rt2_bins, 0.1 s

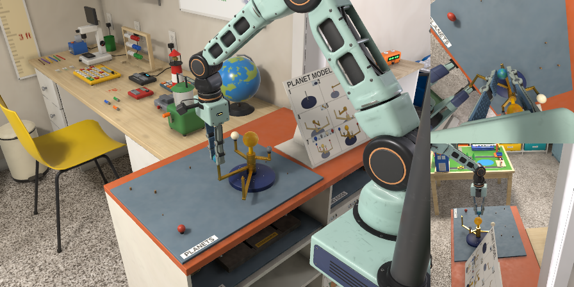R 537 65 140, 0 -4 -100, 99 -17 0, 25. Camera -286 645 747, 71 -50 -49, -60 -79 -7

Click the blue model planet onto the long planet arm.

0 128 128 126 127 128 128 227
